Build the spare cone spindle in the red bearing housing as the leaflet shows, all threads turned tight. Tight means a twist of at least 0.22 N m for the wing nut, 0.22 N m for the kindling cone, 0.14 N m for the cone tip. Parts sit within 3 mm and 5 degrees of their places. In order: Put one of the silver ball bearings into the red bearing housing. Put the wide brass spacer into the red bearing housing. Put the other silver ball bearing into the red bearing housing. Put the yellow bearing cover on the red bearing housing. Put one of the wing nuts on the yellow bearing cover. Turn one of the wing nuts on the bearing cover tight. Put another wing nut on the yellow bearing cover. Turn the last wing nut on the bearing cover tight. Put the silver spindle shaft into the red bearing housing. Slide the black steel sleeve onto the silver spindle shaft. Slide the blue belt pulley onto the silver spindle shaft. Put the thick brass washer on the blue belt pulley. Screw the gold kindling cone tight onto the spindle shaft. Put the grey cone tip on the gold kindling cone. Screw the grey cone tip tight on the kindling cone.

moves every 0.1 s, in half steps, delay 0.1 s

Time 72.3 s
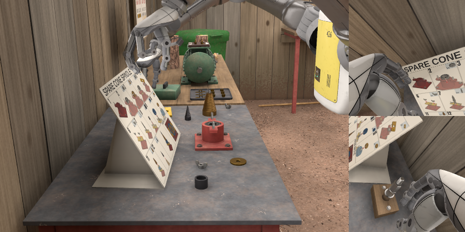C516 R473579636501600499420500439025t515530634i526571636m507572635r489544571e567487668 L486538503501600500595499530054t513484634i525414636m507414635r489456572e551478433

R415486599502566502500e458508468
R424488592502560502500e459522474
R432490578505552503500e462530480
R449494559505540503500e467532485
R464494538502530502500e474528488
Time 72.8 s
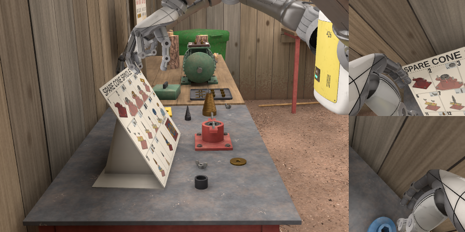C516 R455576658501600499401501483025t515530634i526571636m507572635r489544571e561490664 L486538503501600500595499530054t513484634i525414636m507414635r489456572e551478433

R481496519502516502500e482520491
hold
hold
hold
hold
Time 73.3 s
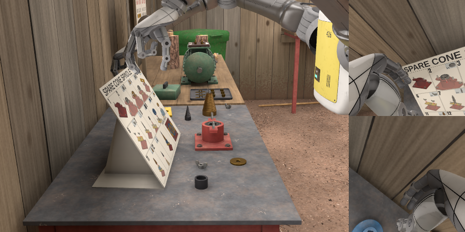C516 R450576664500600500400500497025t515530634i526571636m507572635r489544571e558493663 L486538503501600501595499530054t513484634i525414636m507414635r489456572e551478433

hold
hold
R503498495
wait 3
B496500500
B485500500
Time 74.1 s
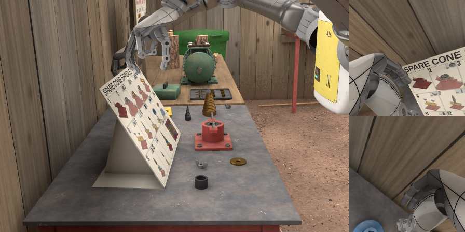C516 R450576663500600500400500497025t515530634i526571636m507572635r489544571e558493663 L486538503501600501595499530054t513484634i525414636m507414635r489456572e552478433

B470500500
B456500500
B445500500
B440500501
B441501501
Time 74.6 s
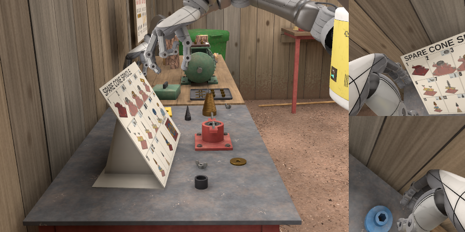C516 R470575662500600500400500497025t515530634i526571636m507572635r489544571e581493662 L506538502501600501595499530054t513484634i525414636m507414635r489456572e574478431

B448501500
L494504499500500500500 B458500500
B472500500
hold
hold
